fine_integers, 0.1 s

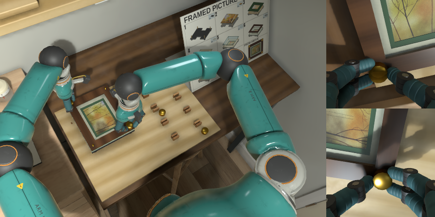R 461 -57 869, 0 0 -100, 22 -97 0, 15, tips 0 -16 145, 12 17 146, -12 15 146. L 634 74 869, 0 1 -100, -95 30 0, 15, tips 0 16 145, 12 -15 146, -12 -17 146. Base. Camera 107 139 1728, 36 -33 -87, -54 -83 10
46095,-5740,86867,-31200,-3522,30,1528,0,-1648,14512,1152,1682,14624,-1151,1496,14572,63431,7429,86854,-18524,25274,45,1498,0,1598,14472,1152,-1543,14642,-1152,-1677,14591,0,0,0

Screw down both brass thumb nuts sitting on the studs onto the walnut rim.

46179,-5735,86954,-31298,-2525,37,129,0,-1548,14461,1152,1631,14573,-1152,1501,14574,63431,7426,86906,-17700,25847,51,117,0,1550,14424,1151,-1494,14592,-1151,-1631,14545,3,-3,-1
